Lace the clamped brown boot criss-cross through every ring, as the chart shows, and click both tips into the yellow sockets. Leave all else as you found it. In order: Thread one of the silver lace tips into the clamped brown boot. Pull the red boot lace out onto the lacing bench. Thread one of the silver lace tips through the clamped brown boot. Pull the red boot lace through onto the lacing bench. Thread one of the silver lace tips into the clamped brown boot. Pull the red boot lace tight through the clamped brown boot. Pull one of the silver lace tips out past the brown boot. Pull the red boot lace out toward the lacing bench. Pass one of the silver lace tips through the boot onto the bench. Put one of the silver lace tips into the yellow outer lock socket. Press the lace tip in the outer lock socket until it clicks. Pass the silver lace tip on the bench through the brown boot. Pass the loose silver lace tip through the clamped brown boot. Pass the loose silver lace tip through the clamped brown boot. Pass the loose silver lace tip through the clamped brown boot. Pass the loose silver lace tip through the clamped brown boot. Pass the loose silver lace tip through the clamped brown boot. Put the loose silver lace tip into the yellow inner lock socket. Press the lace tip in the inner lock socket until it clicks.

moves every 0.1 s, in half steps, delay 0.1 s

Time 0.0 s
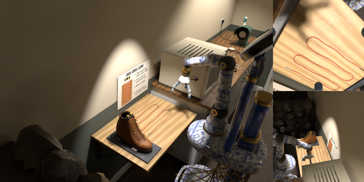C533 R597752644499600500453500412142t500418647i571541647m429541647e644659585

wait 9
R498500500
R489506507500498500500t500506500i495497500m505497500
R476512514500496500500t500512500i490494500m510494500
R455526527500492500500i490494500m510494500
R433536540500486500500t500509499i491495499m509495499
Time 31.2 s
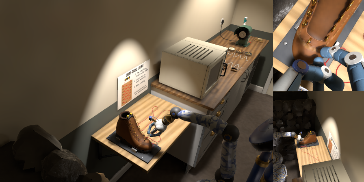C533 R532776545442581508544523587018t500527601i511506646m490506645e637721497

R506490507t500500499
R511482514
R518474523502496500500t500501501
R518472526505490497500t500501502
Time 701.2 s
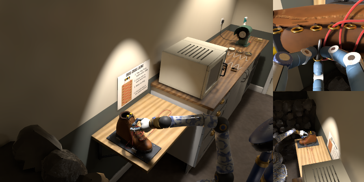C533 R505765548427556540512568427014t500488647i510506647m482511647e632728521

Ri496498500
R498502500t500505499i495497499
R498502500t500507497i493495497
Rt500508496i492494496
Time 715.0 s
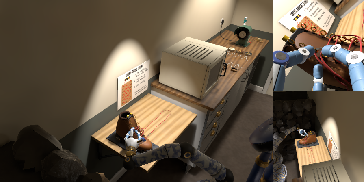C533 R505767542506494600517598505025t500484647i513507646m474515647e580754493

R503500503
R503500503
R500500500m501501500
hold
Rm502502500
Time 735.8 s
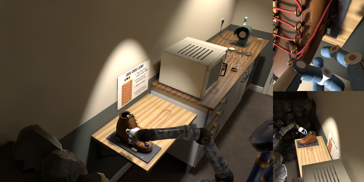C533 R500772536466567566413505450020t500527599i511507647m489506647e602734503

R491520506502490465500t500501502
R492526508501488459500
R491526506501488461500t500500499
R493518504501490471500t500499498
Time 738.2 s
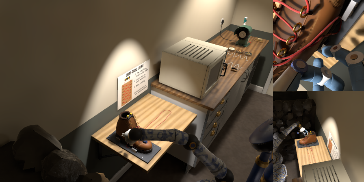C533 R498778538485575565427536441023t500528602i513508647m487507647e587747503

R498520500499500496500
R498530500497500497500
R498536500497500495500
R498540500497498495500
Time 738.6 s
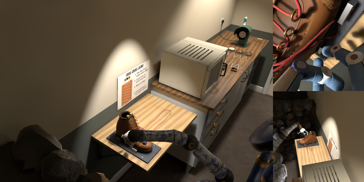C533 R498783538487576564428537441023t500528603i513508647m487507647e587748503

R499538502497498495500
R501528506497500497500
R502524510
R503516514
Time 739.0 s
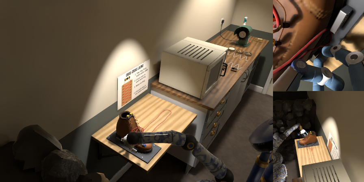C533 R498790538489577562430538440023t500529603i513508647m487507647e585749505

R505510513
R504504509
R501500504
hold
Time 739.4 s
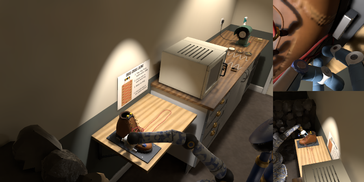C533 R499792541489577562430538440023t500528603i513508647m487507647e586749506

hold
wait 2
R503500503
R508500508498500499500
R508500508
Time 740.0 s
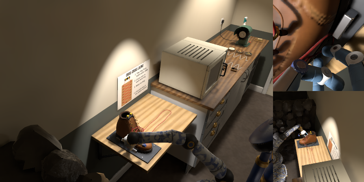C533 R499792541489578562430538440023t500528603i513508647m487507647e586749506

R500500500500500500500
hold
hold
hold
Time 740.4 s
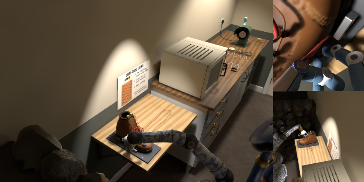C533 R499792541489578562430538440024t500529602i513508647m487507647e586748507

hold
hold
hold
R500500502502502500500
R500500502505504497500
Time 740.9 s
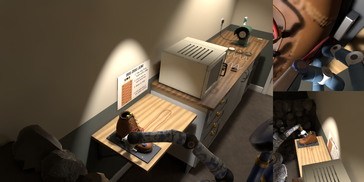C533 R499792541489578562430538440024t500529602i513508647m487507647e587748507

R499500502508506492500
R499500504514510489500
R500502502514510491500
R500502500513508493500
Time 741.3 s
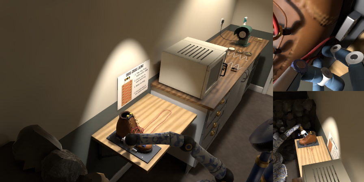C533 R499792542496574567429545446024t500529602i513508647m487507647e582753504

hold
R500500500
hold
hold
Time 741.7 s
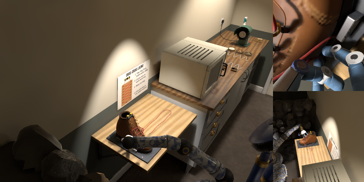C533 R499793542501570571429550451024t500528603i513508647m487507647e579756502

Ri498498500m503498500
Ri495496500m506497500
hold
Ri495496500m504498499
Ri496495500
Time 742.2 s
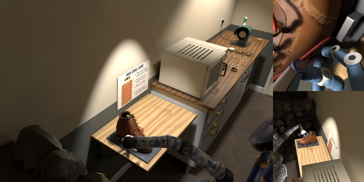C533 R499792542501570571429550451019t500529603i511507648m491505647e580756502

Ri496494499
Ri494492498
Ri492490495
hold
Rt500499498i496490496
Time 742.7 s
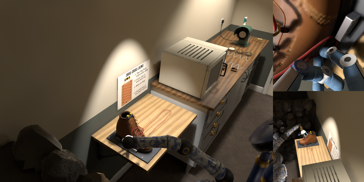C533 R499793541501571571429550451016t500528603i508506649m492504647e579756502

Ri499491496
Rt500499498i502492497
Rt500500498i504492498
R503502503i503492497
R500506502i502491497m501500500
R500508502t500500501i500490496
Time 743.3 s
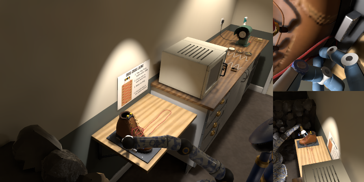C533 R499793542500571571429550451015t500528599i508505647m492504647e579756502

R500508500i499491497
R502508500t500500502i498493499
R502508500i497495500
Rt500500498i497497500
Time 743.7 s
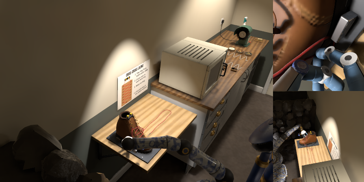C533 R499795541501570571429550451012t500528601i505500644m492504647e579756502

Ri499501502
Ri502506503
Ri505509504
Ri505505501m495503500
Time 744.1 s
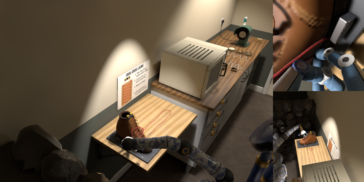C533 R499795541501570571429550451013t500528599i505503646m491505647e579756502

Rt500500501i505503500
Ri506501500m495503500
Rt500500502i506502500m496503500
Rt500500502i505502500
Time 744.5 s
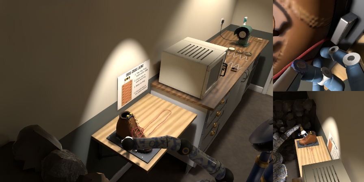C533 R499795541501570571429550451021t500528599i511507647m487507647e579756502

hold
Rt500500498
hold
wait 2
R499494502499502496500
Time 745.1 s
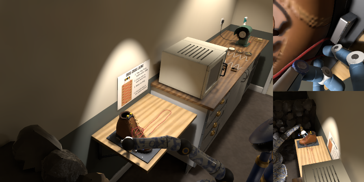C533 R499795541501570571429550451026t500528599i515509647m485509647e579756502

R499490504496502493500t500500501
R499488504494500491500
R501488504496500493500t500500502
R500492502497500495500t500500502
